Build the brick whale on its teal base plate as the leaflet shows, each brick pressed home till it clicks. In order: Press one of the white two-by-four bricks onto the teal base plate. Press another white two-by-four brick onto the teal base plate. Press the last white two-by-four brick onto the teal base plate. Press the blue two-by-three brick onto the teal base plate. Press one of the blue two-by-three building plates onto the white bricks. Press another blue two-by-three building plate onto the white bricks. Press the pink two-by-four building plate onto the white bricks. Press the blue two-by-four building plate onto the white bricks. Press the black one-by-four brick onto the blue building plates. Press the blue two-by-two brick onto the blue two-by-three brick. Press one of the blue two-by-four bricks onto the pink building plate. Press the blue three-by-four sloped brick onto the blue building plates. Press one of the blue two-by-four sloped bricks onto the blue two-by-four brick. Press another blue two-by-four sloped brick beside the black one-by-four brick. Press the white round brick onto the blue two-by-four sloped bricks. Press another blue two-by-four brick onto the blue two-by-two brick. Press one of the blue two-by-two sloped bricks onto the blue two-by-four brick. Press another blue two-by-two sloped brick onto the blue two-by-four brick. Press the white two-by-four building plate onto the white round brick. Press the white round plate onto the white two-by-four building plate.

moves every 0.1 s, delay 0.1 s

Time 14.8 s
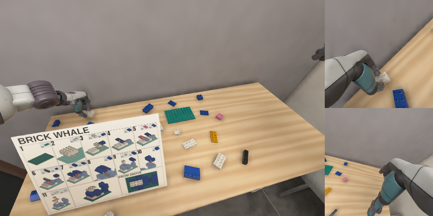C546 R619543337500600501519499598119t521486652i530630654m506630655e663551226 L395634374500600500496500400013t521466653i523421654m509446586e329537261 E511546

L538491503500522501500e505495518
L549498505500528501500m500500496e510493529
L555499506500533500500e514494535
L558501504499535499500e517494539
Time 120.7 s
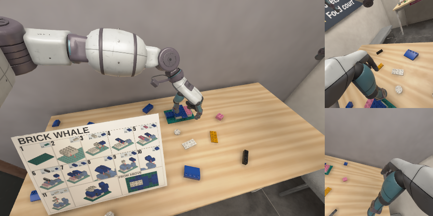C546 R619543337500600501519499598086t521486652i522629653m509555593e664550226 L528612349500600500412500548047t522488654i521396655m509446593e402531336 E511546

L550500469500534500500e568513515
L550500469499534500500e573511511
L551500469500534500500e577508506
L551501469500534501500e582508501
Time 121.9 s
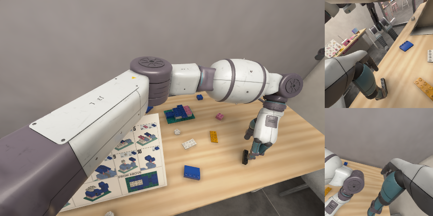C546 R619543337500600501519499598086t521486652i522629653m509555593e663550226 L587624316500600498534501594047t522488654i521396655m509446593e492554331 E511546

L508517497502506500500
L503508500e506508495
hold
hold
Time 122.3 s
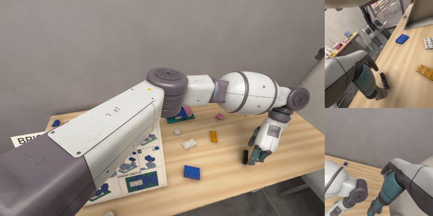C546 R619543337500600501519499598086t521486652i522629653m509555593e663550226 L591632314500600499544501590047t522488654i521396655m509446593e500559326 E511546

hold
hold
hold
hold
L499502500
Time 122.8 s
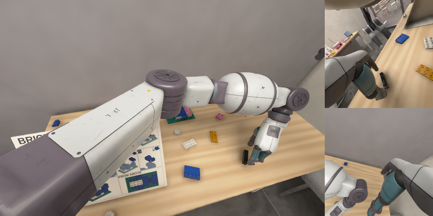C546 R619543337500600501519499598086t521486652i522629653m509555593e663550226 L591632314500600500544500590047t522488654i521396655m509446593e500560326 E511546

L498504499500501500500
L497505499
L497506499
L498509500
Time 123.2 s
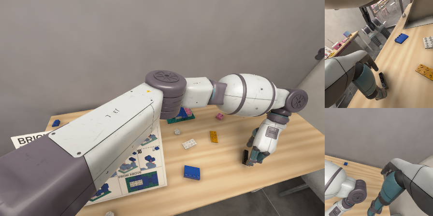C546 R619543337500600501519499598086t521486652i522629653m509555593e663550226 L590634314500600500545500589047t522488654i521396655m509446593e499560326 E511546

L500512500
L500511500
L500508500
L500504500
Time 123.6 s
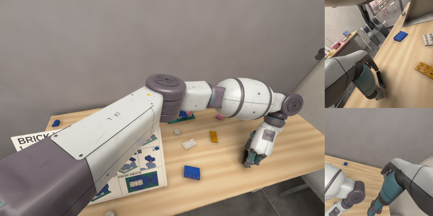C546 R619543337500600501519499598086t521486652i522629653m509555593e663550226 L590638314500600500545500589047t522488654i521396655m509446593e499563325 E511546

hold
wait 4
Lt499497500i500504500
Lt499496500i500505500
Lt500496500i501505500
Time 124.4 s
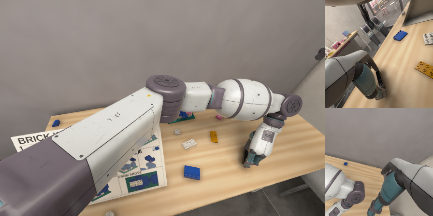C546 R619543337500600501519499598086t521486652i522629653m509555593e663550226 L590639314500600500545500589045t521487654i521398655m509446593e499564325 E511546

Lt500496500i500505500
Lt500496500i500505500
Lt500501500i500501500
Lt501491499i502509499m500500498
Lt502479497i503520497m500501496
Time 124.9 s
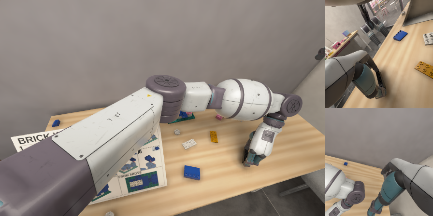C546 R619543337500600501519499598086t521486652i522629653m509555593e663550226 L590639314500600500545500589040t521484654i521403655m509446593e499564325 E511546

Lt502471495i504527495
Lm500500496
L500496500t502471494i504529494m500500496
L500489500i503529494m500500496
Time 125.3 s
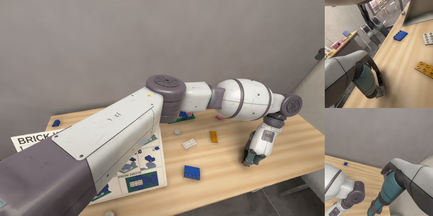C546 R619543337500600501519499598086t521486652i522629653m509555593e663550226 L590639314500600500545500589036t521482653i522404654m509446589e499564325 E511546

L498479502m500500496e497485506
L495469506500499500500
L488468514500496500500m500500496
L478477522500493500500
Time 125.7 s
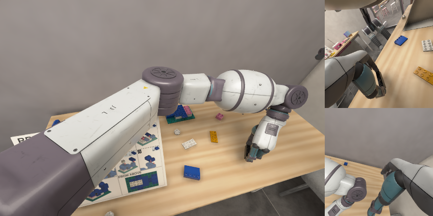C546 R619543337500600501519499598086t521486652i522629653m509555593e663550226 L589628316500600500543500590036t521481653i521404654m509446584e497558328 E511546

L469489532500490501500m500500497e464493517
L462497540499488501500t502471495m500499498e458496517
L459499544499486500500e454499516
L457500545500486500500m500498498e452500514
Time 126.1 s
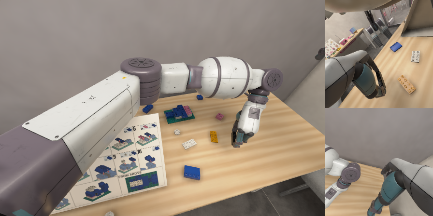C546 R619543337500600501519499598086t521486652i522629653m509555593e663550226 L575624330500600500529500596036t521482653i521404654m509445580e483555335 E511546

L457500545500486500500e456499512
L457500545500486500500e457499509
L457500545500486500500e459499507
L457501544500487500500e462499505
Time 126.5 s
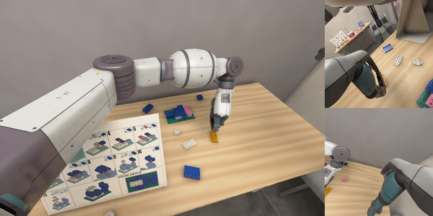C546 R619543337500600501519499598086t521486652i522629653m509555593e664550226 L559624348500600500510500599037t521482653i521404654m509444578e463555340 E511546

L459501542500487501500e466500503
L463499540500488501500e472498502
L467500535500489500500e476497502
L472499530501491500500
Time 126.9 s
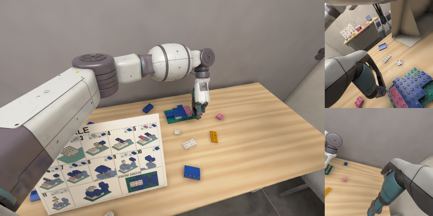C546 R619543337500600501519499598086t521486652i522629653m509555593e664550226 L539624368500600500489500599037t521482653i521404654m509444578e448555342 E511546

L477502524501492500500
L482505519500494500500
L486509514500496500500
L492509509500497501500
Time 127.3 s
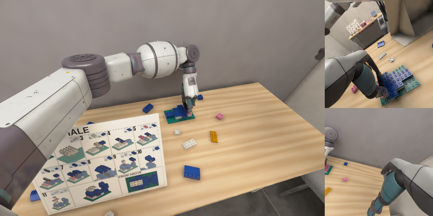C546 R619543337500600501519499598086t521486652i522629653m509555593e664550226 L530625378500600500478500598037t521482653i521404654m509444578e441555342 E511546

L496507505
L499504502501500500500
hold
hold
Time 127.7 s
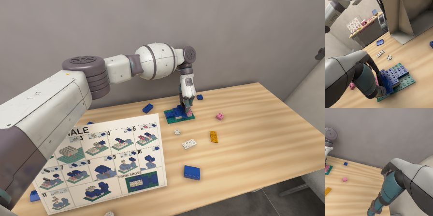C546 R619543337500600501519499598086t521486652i522629653m509555593e663550226 L528628380500600500476500597037t521482653i521404654m509444578e440556341 E511546

hold
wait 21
L500502499500499500500
L500503498
L500503498499499499500
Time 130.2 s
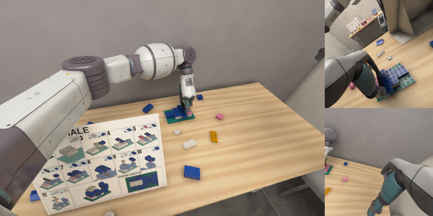C546 R619543337500600501519499598086t521486652i522629653m509555593e663550226 L528628380500600500476500597037t521482653i521404654m509444578e440557341 E511546

L500503499
L500504500
L500504500
L500503500e500497500
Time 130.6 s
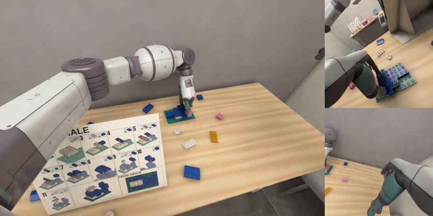C546 R619543337500600501519499598086t521486652i522629653m509555593e663550226 L528629379501600500475501597037t521482653i521404654m509444578e439558341 E511546

L500502500
hold
hold
hold
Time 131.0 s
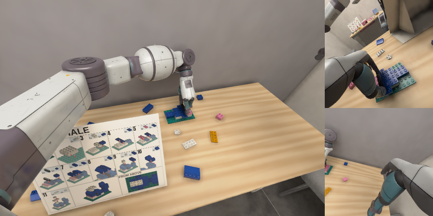C546 R619543337500600501519499598086t521486652i522629653m509555593e664550226 L528630379501600500475500597037t521482653i521404654m509444578e440557341 E511546

hold
hold
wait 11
L501500500
L501498500
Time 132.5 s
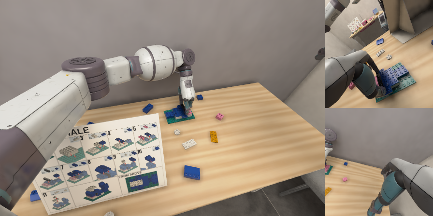C546 R619543337500600501519499598086t521486652i522629653m509555593e664550226 L528630379501600500475500597037t521482653i521404654m509444578e440557341 E511546

L501497500500500501500
L501498500
L501500500500500501500
hold
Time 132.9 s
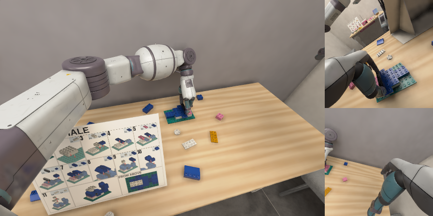C546 R619543337500600501519499598086t521486652i522629653m509555593e663550226 L529629379500600500475500597037t521482653i521404654m509444578e440557341 E511546

L500502500
L500504500
L500504500
L500502500
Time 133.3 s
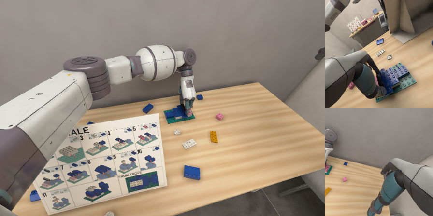C546 R619543337500600501519499598086t521486652i522629653m509555593e663550226 L529630379499600500475500597037t521482653i521404654m509444578e441557341 E511546

hold
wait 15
L500500500
L500497500
L499497500500500498500
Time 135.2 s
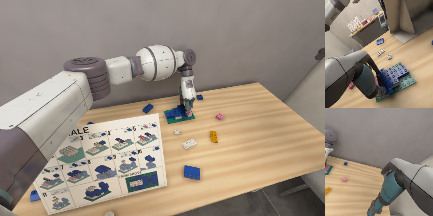C546 R619543337500600501519499598086t521486652i522629653m509555593e663550226 L529630379499600500475500597037t521482653i521404654m509444578e441557341 E511546

L499498500500500496500
hold
L500501500499500498500
L500502500
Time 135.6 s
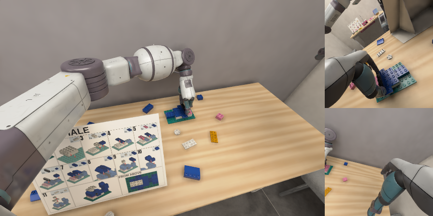C546 R619543337500600501519499598086t521486652i522629653m509555593e664550226 L529630379503600499475501597037t521482653i521404654m509444578e439558341 E511546

L500504500
L500504500
hold
hold
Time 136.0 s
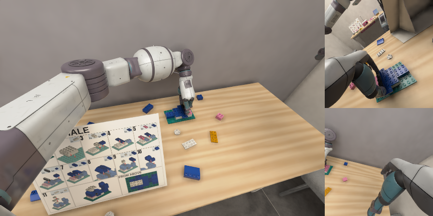C546 R619543337500600501519499598086t521486652i522629653m509555593e663550226 L529630379504600499475502597037t521482653i521404654m509444578e439559341 E511546

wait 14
L500501500t502475496i504525496
L500499500t500490499i501511499
L500493500t500501500i499500500
L500487500i500499500
L500485500
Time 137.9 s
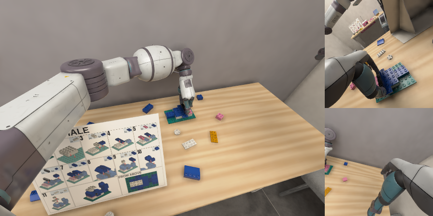C546 R619543337500600501519499598086t521486652i522629653m509555593e663550226 L529630379503600499475502597039t521483653i521404655m509444578e438558341 E511546

L500488498t500500499i500499500e498490502
L503492489500501501500t500502500i500498500
L506495479501500502500t500505500i500495500m500501503
L507499475501500502500t500504500m500502508
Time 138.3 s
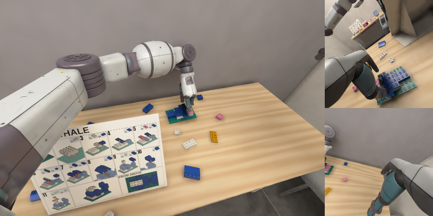C546 R619543337500600501519499598086t521486652i522629653m509555593e663550226 L529624377503600499475502597041t521484653i521402655m509444578e437555342 E511546

L506502479500500502500t500501500m500502509
L503505488m500501509
L501506496m500500507
L500509500
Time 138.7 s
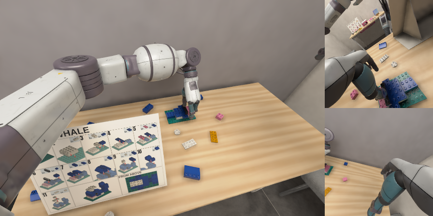C546 R619543337500600501519499598086t521486652i522629653m509555593e663550226 L531625369500600500475500597045t521487653i521397655m509446588e435556341 E511546

L500512500
L500513499
L500515500e502504499
L500514501t500499501m500500501
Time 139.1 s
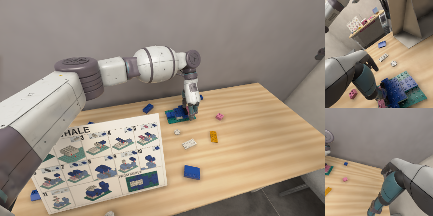C546 R619543337500600501519499598086t521486652i522629653m509555593e664550227 L532627369500600502475498597046t521488653i521397655m509446592e435557342 E511546

L499513501t500498501
L499507501
L499501502
L500500502
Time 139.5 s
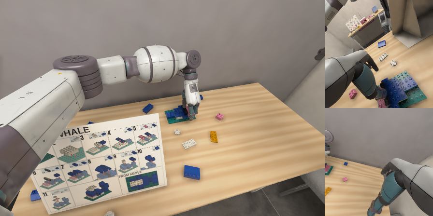C546 R619543337500600501519499598086t521486652i522629653m509555593e664550227 L532627369500600503475497597046t521488653i521397655m509446593e435556342 E511546

hold
hold
Lt499500500
hold
